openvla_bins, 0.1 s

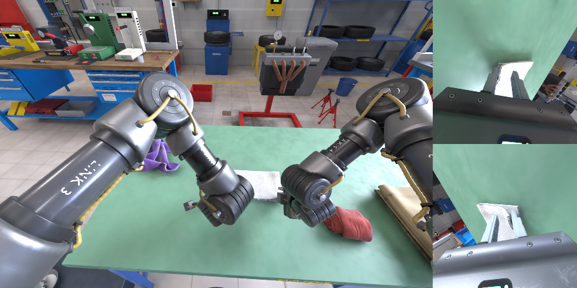R 246 187 618, 3 14 99, -3 99 -14, 28. L 4 185 621, 3 14 99, 2 -99 14, 28. Base. Head 0 42. Camera 1382, 0 -74 -67

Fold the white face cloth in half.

128 128 125 125 128 128 64 128 128 126 125 128 128 66 128 128 128 128 128
